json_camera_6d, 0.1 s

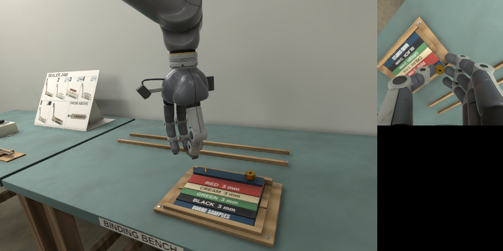R 3 46 501, 8 95 31, -35 -26 90, 17, tips 0 -21 176, 30 18 178, 0 19 178, -30 17 178. Base. Camera 302, -8 -95 -31
{"arm": {"position": [0.003, 0.046, 0.501], "rotation": [-0.935, 0.175, -0.310, -0.348, -0.265, 0.900], "gripper": 0.017, "thumb": [0.000, -0.021, 0.176], "index": [0.030, 0.018, 0.178], "middle": [0.000, 0.019, 0.178], "ring": [-0.030, 0.017, 0.178]}, "base": [0.000, 0.000, 0.000]}

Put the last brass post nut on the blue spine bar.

{"arm": {"position": [0.032, 0.050, 0.500], "rotation": [-0.854, 0.229, -0.468, -0.515, -0.229, 0.826], "gripper": 0.002, "thumb": [0.000, -0.019, 0.175], "index": [0.030, 0.018, 0.178], "middle": [0.000, 0.016, 0.177], "ring": [-0.030, 0.018, 0.178]}, "base": [0.000, 0.000, 0.000]}
